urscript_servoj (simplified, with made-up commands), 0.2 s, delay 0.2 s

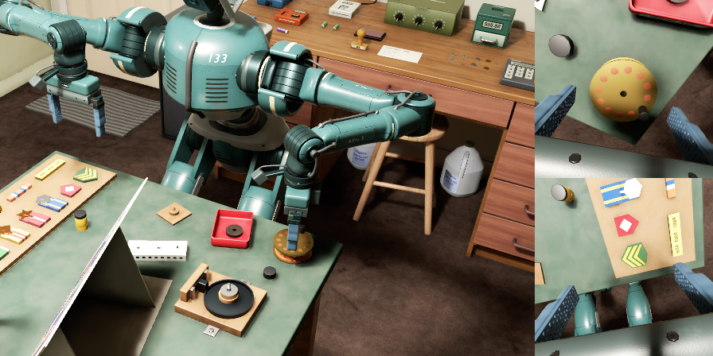R joints 115 42 -91 111 -67 98 -110, 390 -147 961, 0 0 -100, 0 -100 0, 110. L joints 125 84 -120 119 96 -92 142, 357 381 847, 0 -1 -100, -95 -30 0, 106. Torso joints 244. Base. Camera 1350 741 1707, -75 -33 -57, -43 90 5
right: servoj([2.0008, 0.7272, -1.5889, 1.9306, -1.1731, 1.7056, -1.9130])
right: rq_move(0)
left: servoj([2.1731, 1.4591, -2.0874, 2.0730, 1.6709, -1.6089, 2.4788])
left: rq_move(10)
set_torso([0.244])
set_base([0.000, 0.000, 0.0000])

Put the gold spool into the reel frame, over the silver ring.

left: servoj([2.1272, 1.4614, -2.1059, 2.0742, 1.6359, -1.5556, 2.4762])
set_base([0.000, 0.000, 0.0001])
